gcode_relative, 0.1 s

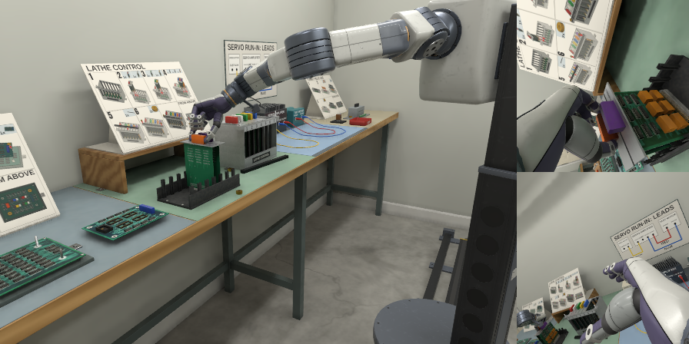R 470 -204 1233, 2 97 -23, 95 5 32, 96, tips 15 -12 123, 21 106 124, 4 106 125, -13 107 122, -28 104 102. L 495 640 992, -22 62 -75, -94 -34 0, 26, tips 15 -18 124, 15 -75 125, 7 -43 72, -10 -40 63, -21 -39 57. Base. Camera -468 1159 1216, 76 -58 -29, -61 -79 -1

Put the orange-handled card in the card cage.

T2 G91 G1 X0.2 Y-0.1 Z1.8 A0.0 B0.0 C0.0 S11.5
T2 M100 (thumb) 0.2 -2.4 -1.1
T2 M100 (index) 0.2 2.3 -1.3
T2 M100 (middle) 0.0 0.0 -1.0
T2 M100 (ring) 0.0 0.1 -1.3
T2 M100 (little) 0.5 0.3 -1.2
